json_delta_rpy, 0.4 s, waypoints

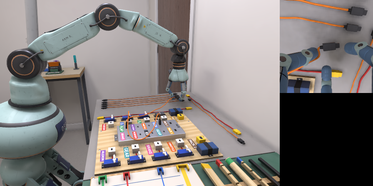R 633 14 45, 1 0 -100, 93 -38 0, 42, tips 0 -23 147, 35 21 147, -19 12 147. Base. Camera 302 -831 367, 15 94 -31, 98 -17 -4

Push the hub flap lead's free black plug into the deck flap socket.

{"arm": {"position": {"x": -1.2, "y": -1.2, "z": -24.0}, "rotation": {"roll": 0.0, "pitch": 0.1, "yaw": 0.0}, "grip": 0.30, "index": {"index_x": -0.4, "index_y": 0.0, "index_z": -0.1}, "middle": {"middle_x": 0.3, "middle_y": -0.4, "middle_z": 0.0}}, "base": {"forward": 0.1, "left": 0.0, "turn_left": 0.0}}
